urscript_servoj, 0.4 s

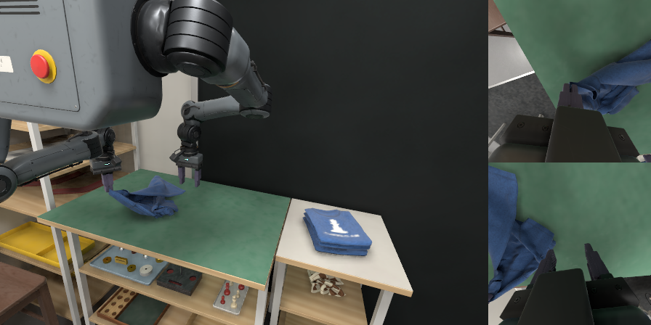R joints 70 10 -97 82 -75 -20 158, 437 1 155, 3 2 -100, 5 -100 -2, 57. L joints -22 2 1 122 14 -101 46, 299 280 130, -1 0 -100, 87 -50 -1, 3. Torso joints 566. Base. Camera -373 -460 571, 91 26 -33, 30 -95 7
servoj([1.2166, 0.1667, -1.6893, 1.4333, -1.3145, -0.3479, 2.7630]) # right
rq_move(100) # right
servoj([-0.3828, 0.0405, 0.0230, 2.1349, 0.2376, -1.7692, 0.8089]) # left
rq_move(246) # left
set_torso([0.566])
set_base([0.000, 0.000, 0.0000])

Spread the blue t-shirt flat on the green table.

servoj([1.1426, 0.0366, -1.6680, 1.2263, -1.3073, -0.3627, 2.9505]) # right
rq_move(123) # right
servoj([-0.3829, 0.0395, 0.0243, 2.1352, 0.2381, -1.7696, 0.8082]) # left
rq_move(255) # left
set_base([0.000, 0.000, 0.0001])
